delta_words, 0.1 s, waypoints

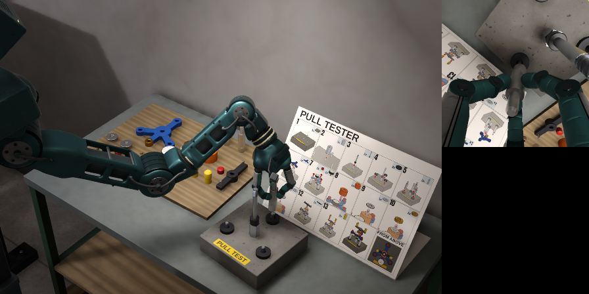R 124 1113 1264, 10 100 -2, -87 10 49, 15, tips 0 -15 151, 15 8 152, -14 8 151. Base. Camera 1271, -1 61 79, 100 1 0

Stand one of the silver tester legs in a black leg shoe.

R right 1 down 13 tipaway 0 close 15t500519489i472485480m528486480 B499500500
